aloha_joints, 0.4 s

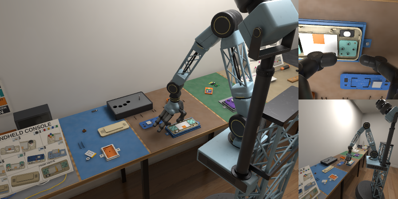R joints 6 19 18 136 -13 26 -55, 494 81 65, 1 1 -100, 21 98 1, 41, tips 0 -33 158, 30 124 157, 0 31 160, -30 122 160. Torso joints 487. Base. Camera -438 1036 1115, 65 -53 -55, -65 -76 -3
[0.109, 0.330, 0.322, 2.368, -0.222, 0.456, -0.960, 0.27, 0.000, -0.033, 0.158, 0.030, 0.124, 0.157, 0.000, 0.031, 0.160, -0.030, 0.122, 0.160, 0.487, 0.000, 0.000, 0.000]

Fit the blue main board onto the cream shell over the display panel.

[0.116, 0.334, 0.332, 2.355, -0.228, 0.466, -0.987, 0.27, 0.000, -0.033, 0.158, 0.030, 0.124, 0.157, 0.000, 0.032, 0.160, -0.030, 0.126, 0.156, 0.487, 0.000, 0.000, 0.000]
